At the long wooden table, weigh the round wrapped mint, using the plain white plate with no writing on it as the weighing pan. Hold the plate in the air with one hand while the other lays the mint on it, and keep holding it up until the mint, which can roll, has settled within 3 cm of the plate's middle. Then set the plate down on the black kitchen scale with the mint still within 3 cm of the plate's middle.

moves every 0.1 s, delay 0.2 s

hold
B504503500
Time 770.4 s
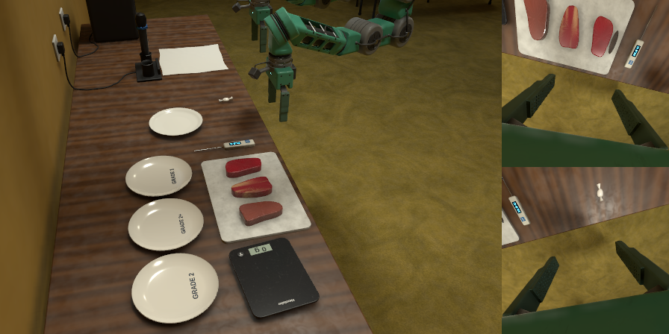C537 R507665651500600500475500597104e566638717 L520672544500600500475500597104e589637603

B513511501
B521518502
B522519502
B514512501
hold
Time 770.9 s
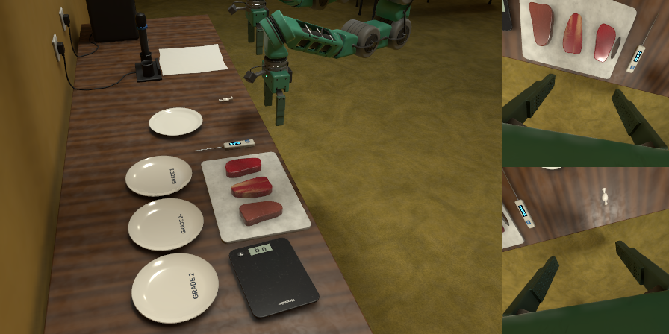C537 R502665642500600500475500597104e560638709 L515672536500600500475500597104e584637595

hold
hold
hold
hold
hold
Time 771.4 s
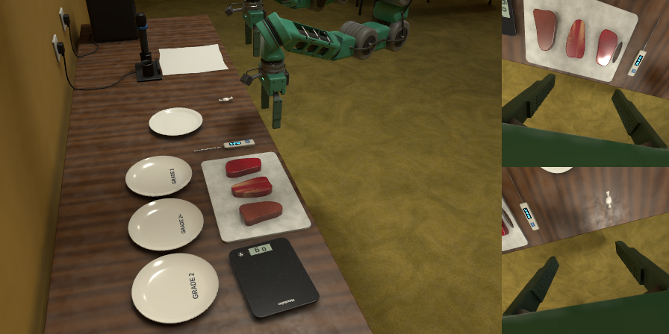C537 R501665642500600500475500597104e559638708 L515672535500600500475500597104e583637594

R499502502500500500460 L497502505499502501460
R497505502500500500460 L493504509499505503460
R495509504500499500460 L487509517498510506460
R494513506 L482512523496513508500
R492517508500498500460 L479513528495515509460
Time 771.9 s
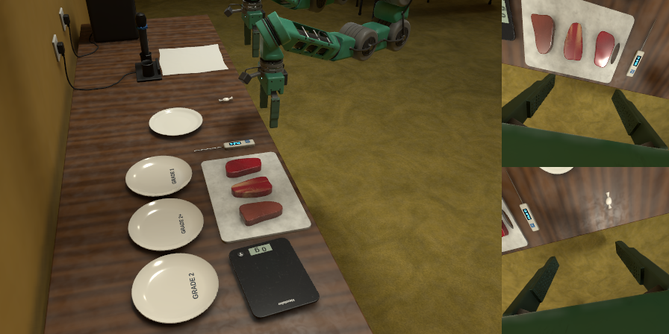C537 R500667643500600500474500597103e559639708 L512674538496600499482501598099e584640596

R489520510500498500460 L477513531495516509460
R487522511500498500460 L477512531494517509460
R486524512500498500460 L476511531493517510460
R485525514500498500468 L477510531493517510460
R485525514500498501500 L477510531493517509462
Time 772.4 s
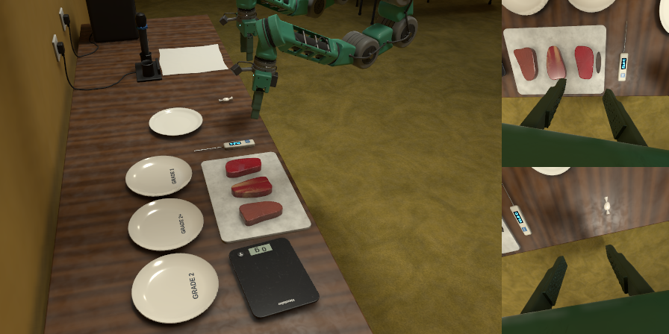C537 R495677647500600500471500596060e558646710 L501680553479598492508510599056e589651605

R485525513500498501500 L477509530492516509500e514509514
R486525512500497500500e499508503 L477509530491516509500e514509514
R486525513e499509506 L477510531490516509500e509505508
R486525513500498500500 L477510531490516508500
R486526512500498501500 L477510531489515508500
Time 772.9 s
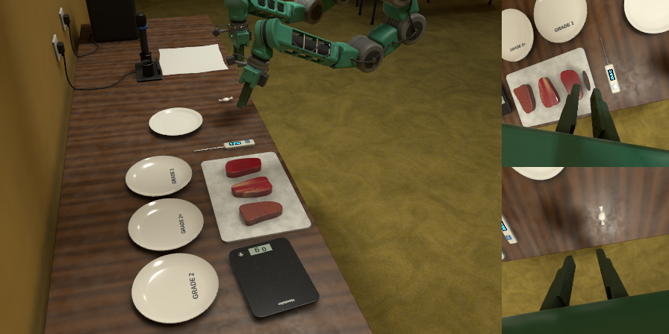C537 R488690654501600500468500595037e557652712 L489684568462592486533527590018e596656612

R487527511500497501500 L477510531489515508500
R488527511 L477512530489515508500
R488527511500498500500 L477514530488515508500
R488527510 L478516530487514508500
R489527510500498500500 L478517531487513508500
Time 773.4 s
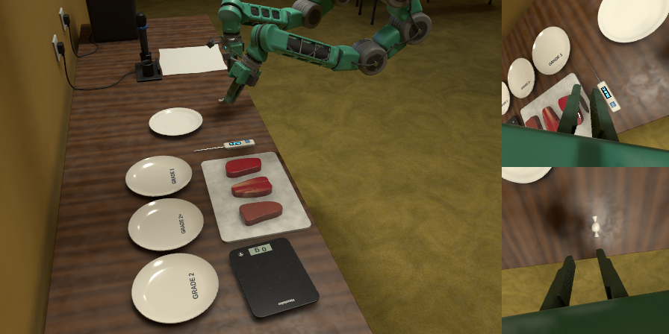C537 R481703660500600500464500593037e556658714 L478690583447583481549548572018e601661616

R491526508 L478519531486513507500
R492523507 L477520531486513507500
R493521506499499500500 L477523531485513507500
R494517505 L478525531485512507500
R496515505500499500500 L480526529486511506500
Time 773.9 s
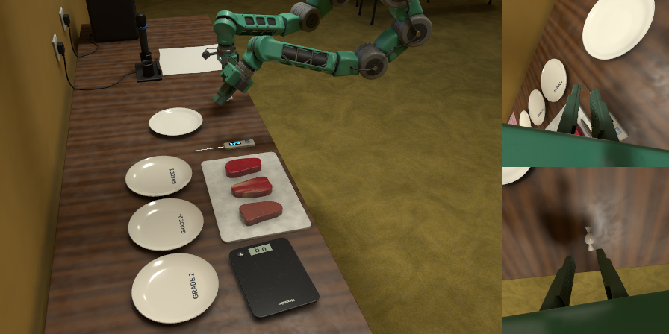C537 R477715664500600500462500593037e555661715 L467700598433570476556569546018e603666618

R496511504 L482525526487509505500
R497509502 L485521520489507504500
R498505501 L489516516492505504500
R499504501 L493511510495504502500
R499504501500499501500 L497507506497502501500
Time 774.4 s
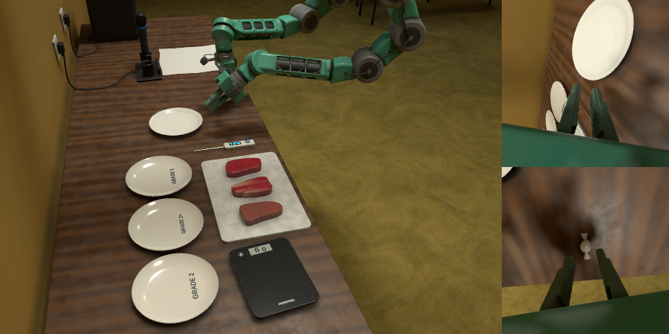C537 R475721665500600500461500592037e554663716 L458711610424559473555581522018e600669620

hold
hold
L500500499
hold
hold
R500506500e499497500
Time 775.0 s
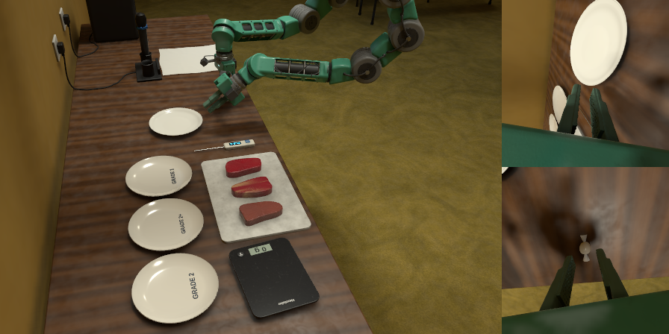C537 R475722665500600500460500592037e555663716 L457712612423557473554582519018e600670620

R500513500
R500520500
R500522499 L500501500
R500519499
R500514499
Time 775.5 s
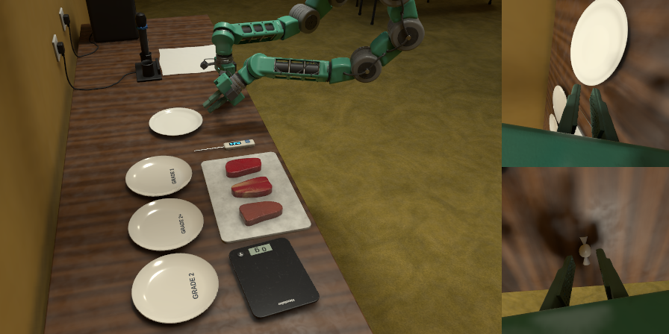C537 R475727665500600500461500592037e555663716 L457713612423557473554582519018e600669620

R500512500
R500510501
R500506500
R499502500
hold
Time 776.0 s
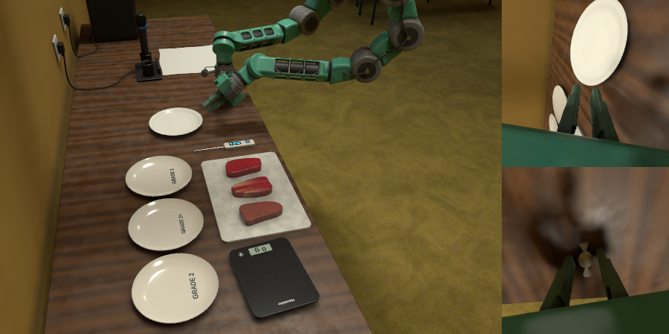C537 R475734665500600500460500592037e555665716 L457713612423558473554582519018e600669620

hold
hold
R500500500500500500481
hold
hold
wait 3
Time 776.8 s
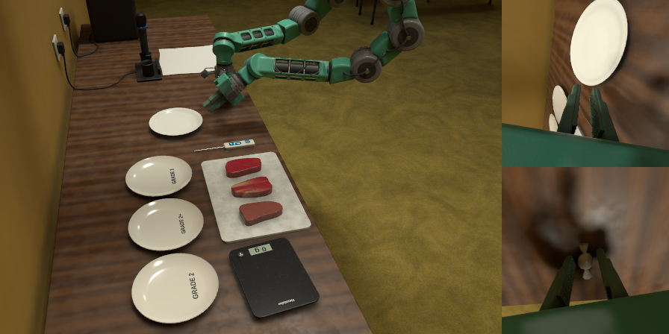C537 R474734665500600500461500592033e554665716 L457713612423558473554582519018e600669620

hold
hold
R500497500 L500501502500501500500
R500491500500500500495 L500503505
R500481501 L500505509500502500500
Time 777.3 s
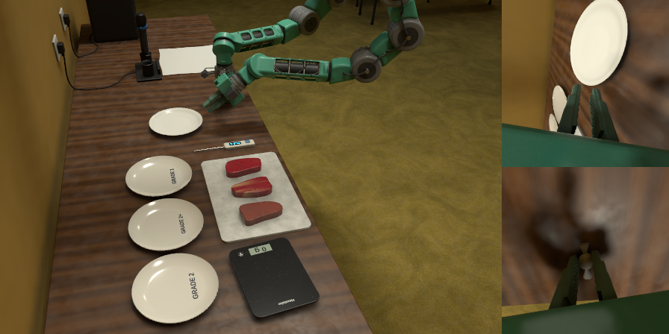C537 R475734665500600500461500592022e554665716 L457713612423557473554582519018e600669620

R499470502 L500507512500502500500
R497460505500501499500 L500508516500503500500
R495452509500503499500 L500511521500504500500
R492450513500504500500 L500513521500504500500
R490454517500505500500 L500514518500503500500
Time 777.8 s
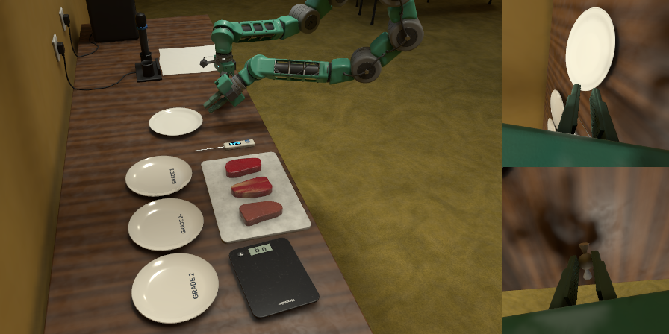C537 R474718667500600500462500593022e554662716 L457716618422557476555582516018e600669620

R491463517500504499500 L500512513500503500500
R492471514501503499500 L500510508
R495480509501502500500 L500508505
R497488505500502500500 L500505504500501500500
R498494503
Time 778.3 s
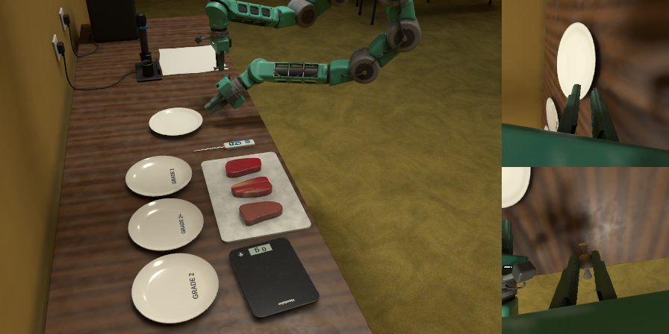C537 R469701674500600500468500595022e552656717 L457722624421558479556582514018e599670621

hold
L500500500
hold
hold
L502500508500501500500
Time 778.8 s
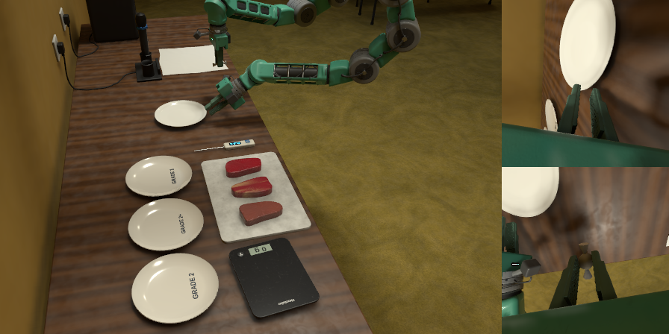C537 R469699675500600500469500595022e551656717 L457723625421558480556582514018e599670621

L504500516500503500500
L505502527500506500500
L502506531500507500500
L493513523500505500500
L484517508
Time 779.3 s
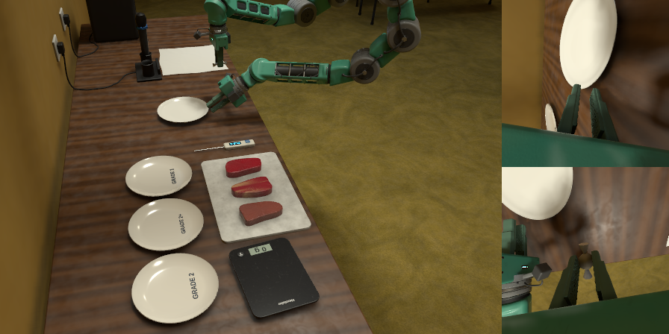C537 R469699675500600500469500595022e551656717 L458723633420558484556582511018e600671621

L480513499
L483508497
L487504498
L489502498
L493501498
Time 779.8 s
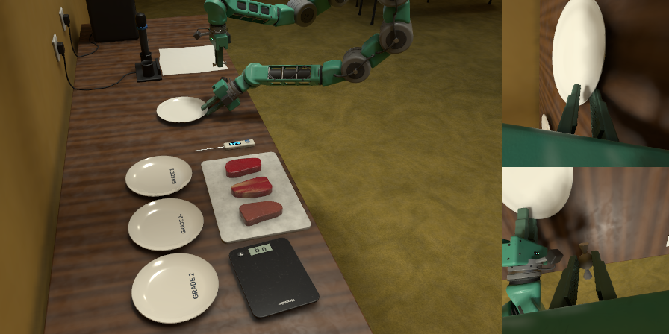C537 R469699675500600500469500595022e551656717 L452729636419558486557582509018e593671623

L497500499
hold
hold
L507498501
L515495503
L525487505
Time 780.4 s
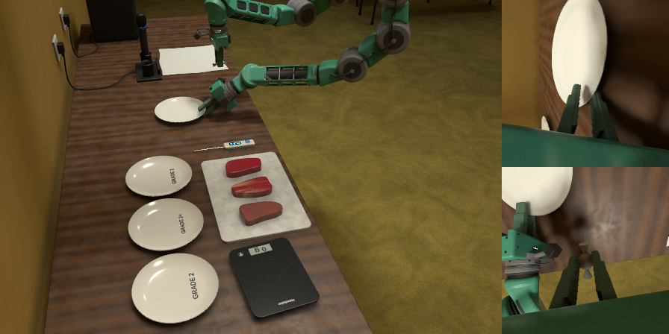C537 R469699675500600500469500595022e551656717 L449729635419558486557582509018e591670623

L527481508
L516485519
L500496527
R499499501 L485509522
L479516508
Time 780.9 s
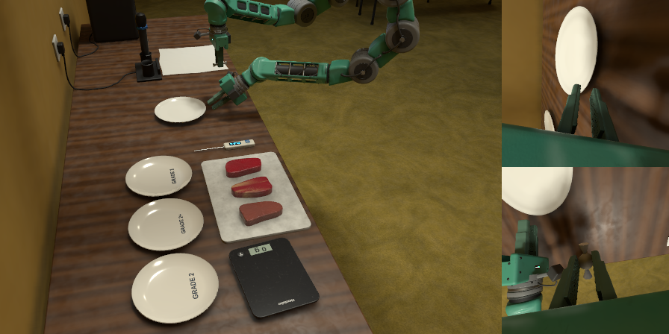C537 R469699675500600500469500595022e551656717 L459724641419558486557582509018e598671623

L481516498
L484509496
L487504498
L489503499
L493502499
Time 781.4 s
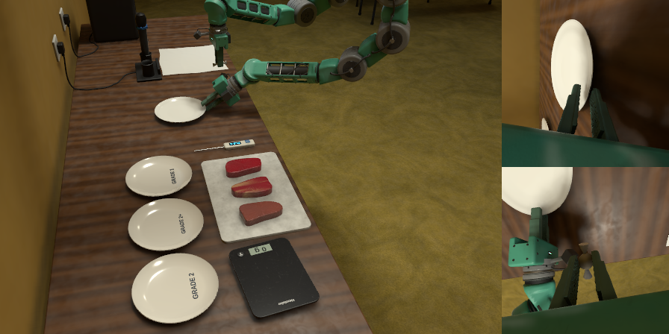C537 R469699675500600500469500595022e551656717 L450729644419557486557582509018e589670626

hold
hold
hold
L500499500500500500482
hold
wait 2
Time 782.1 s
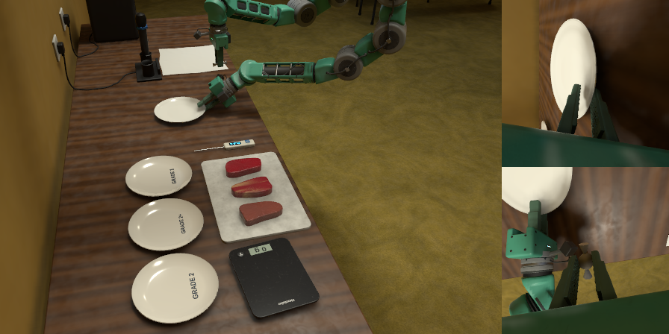C537 R469699675500600500469500595022e551656717 L448730643419558486557582509018e587670626

hold
hold
hold
hold
L499496500500500502500
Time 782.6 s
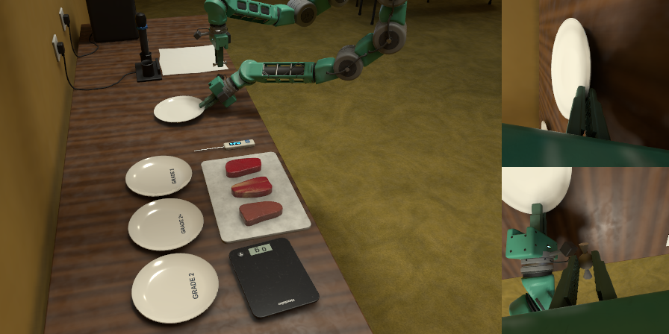C537 R469699675500600500469500595022e551656717 L448729644419558486557582509004e587670626

L499490500500500504500
L501478499499500507500
L505466497498500510500
R501503499 L515460493498500511500
R500509498500499500500 L530464488499499510500
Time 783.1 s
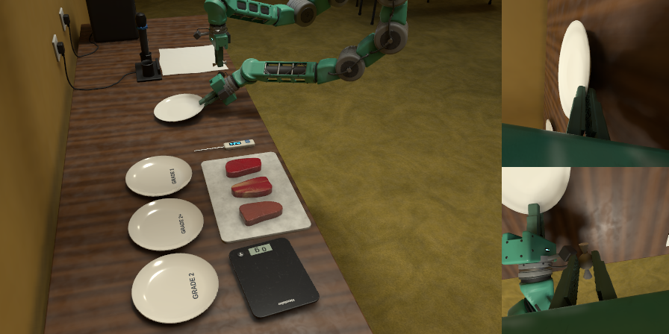C537 R469699675500600500469500595022e551656717 L449722643415551486551586508004e591671625

R502510492500495500500 L545477483499498507500
R504506485500489500500 L553487480499497504500
R505500476500485501500e499493491 L554492480499497502500e533501489
R506497467500482501500e500494494 L554494480500497501500e552493482
R508497458500481501500e499497492 L553494480500497502500e552489482
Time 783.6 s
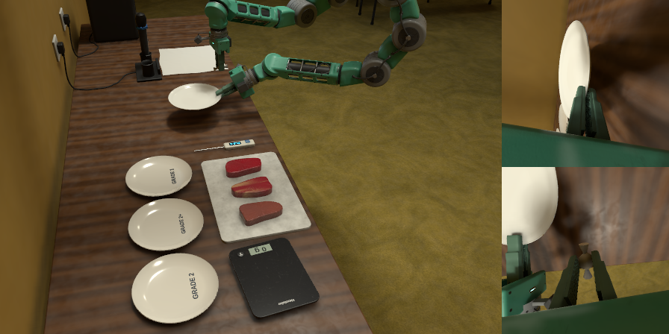C537 R470702670500600500457500590022e551656716 L470712636412544482543590509004e614672618

R511499450500481500500e492492478 L552497480e532494488
R512501444500482499500e495494485 L544497483499498501500e541489485
R511500441500484500500e490489472 L533496487e533491488
R511501443500486500500e491488471 L523497491500499502500
R511501445500489500500e491486471 L514499494
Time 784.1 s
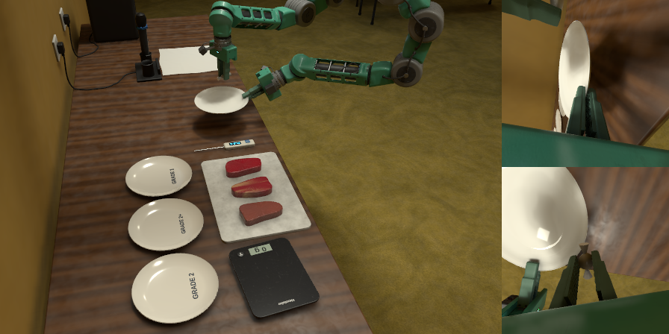C537 R476701645500600500432500573022e548652705 L493709627412543479542590510004e636667610

R509501453499492500500 L507499497
R507501463
R506501474
R503501484
R501501491
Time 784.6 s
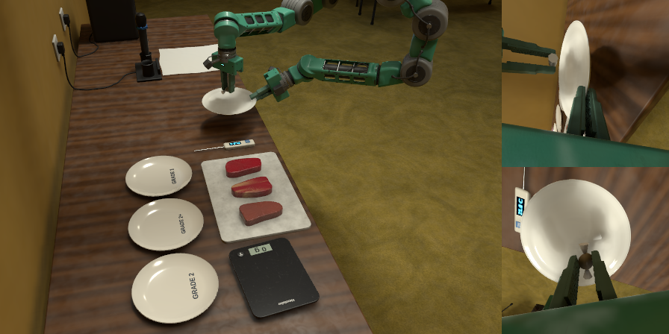C537 R480702624500600500424500565022e544646693 L497709626412543478541590511004e640666608

R500501497
hold
hold
hold
R499507499 L500499500499500502500
R499515499
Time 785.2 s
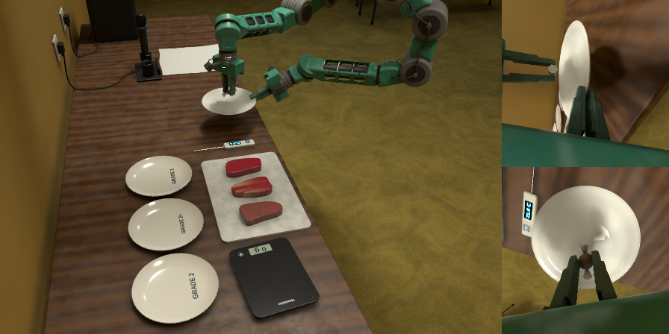C537 R481702622500600500424500565022e544646692 L497709626412543478542590511004e640666608

R499520499 L500500500
R499519499 L500500500499500501500
R499515499 L500500500498500501500
R499511499
R500505499
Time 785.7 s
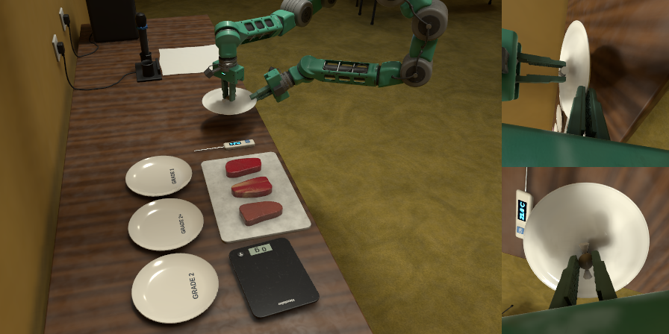C537 R481710621500600500424500565022e544648691 L497710626412542477541591509004e640667608

R500502500
hold
hold
hold
hold
hold
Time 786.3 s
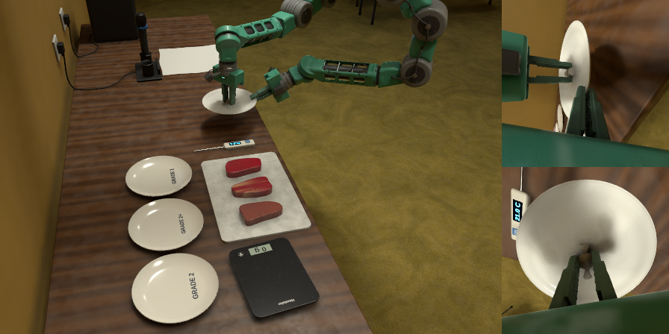C537 R480712621500600500424500565022e544648692 L497710626412542477541591509004e640667608

hold
L499498499
hold
hold
hold
R500500500500499500512
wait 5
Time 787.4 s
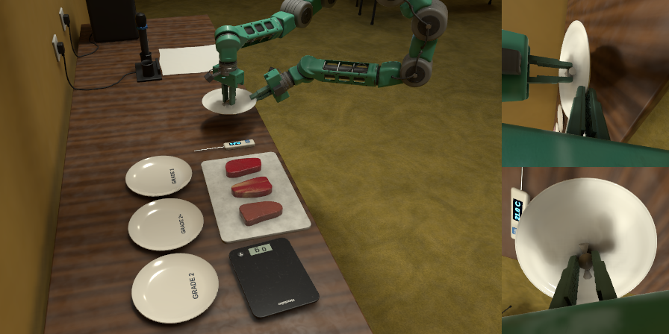C537 R481712621500600500423500564028e544648692 L497710626412542477541591509004e640667608

hold
R499495500
R500489500
R500478500
R502470502
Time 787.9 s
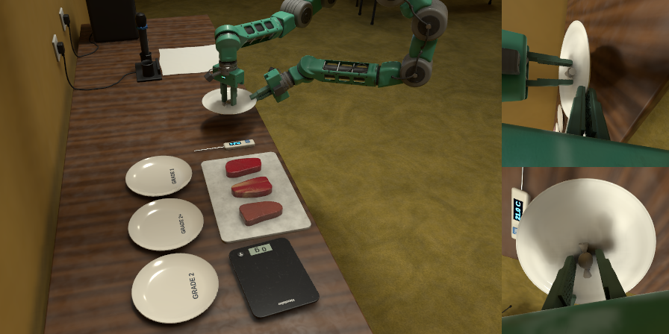C537 R480710621500600500423500564034e544648692 L497710626412542477541591509004e640667608

R505461505
R508459510
R511462512
R511469512
R509477510e507492507 Le500501499
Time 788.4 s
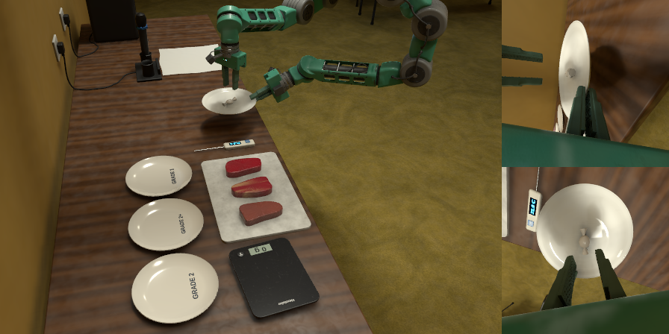C537 R483693624500600499423500564034e546645694 L497710626412542477541591509004e640667608

R507485507
R504493504
hold
R500499500
hold
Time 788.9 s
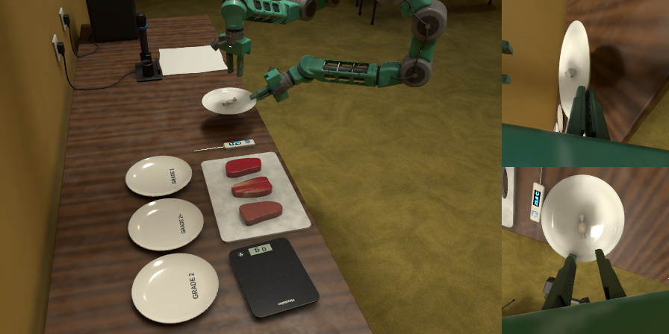C537 R486686628500600500423500564034e548643696 L497710626412542477541591509004e640667608

hold
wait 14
L500499494500499501500
L501499487500498501500
L503499476499496501500
L504499467499494501500
